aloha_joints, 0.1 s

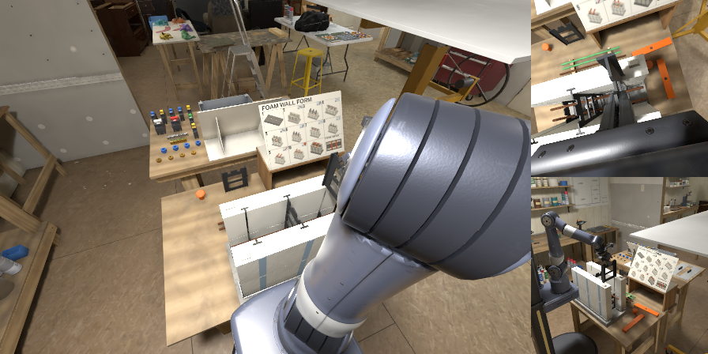R joints 54 6 104 27 56 -67, 349 -253 472, 46 1 -89, 2 -100 0, 4. Torso joints 574. Base. Head -20 47. Camera 15 125 920, 64 -24 -73, -35 -94 0
[0.938, 0.111, 1.810, 0.464, 0.986, -1.170, 0.03, 0.574, 0.000, 0.000, 0.000, -0.355, 0.819]

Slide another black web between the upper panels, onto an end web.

[0.938, 0.116, 1.819, 0.469, 0.973, -1.177, 0.00, 0.574, 0.000, 0.000, 0.000, -0.355, 0.819]
